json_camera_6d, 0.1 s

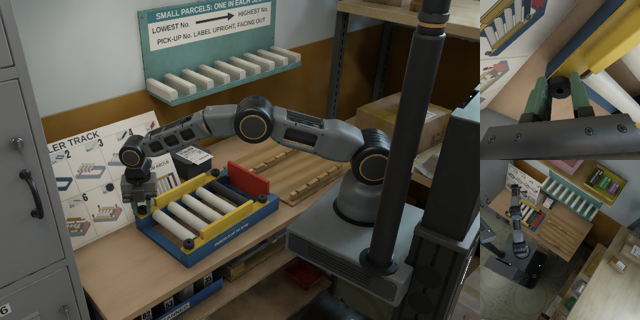R -284 138 1282, -1 86 51, 99 -6 12, 28. Base. Camera 852, 1 -86 -51
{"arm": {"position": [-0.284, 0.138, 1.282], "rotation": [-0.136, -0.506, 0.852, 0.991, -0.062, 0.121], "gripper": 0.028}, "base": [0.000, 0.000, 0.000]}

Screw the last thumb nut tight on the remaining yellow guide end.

{"arm": {"position": [-0.284, 0.138, 1.282], "rotation": [0.337, -0.479, 0.811, 0.941, 0.178, -0.286], "gripper": 0.021}, "base": [0.000, 0.000, 0.000]}
